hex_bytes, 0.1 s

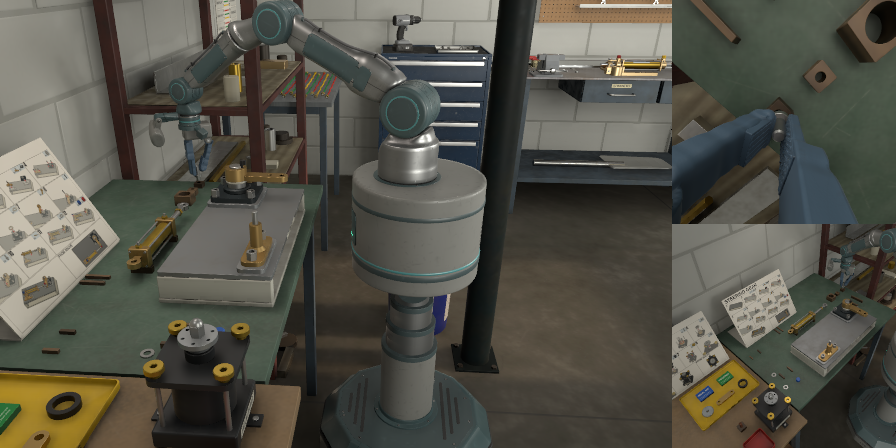R -437 565 1659, 1 100 0, -91 0 -42, 10. Base. Camera 1441, 0 41 91, 100 0 0

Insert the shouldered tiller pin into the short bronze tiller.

8CD7B77387F57FA7C7FFF800800800
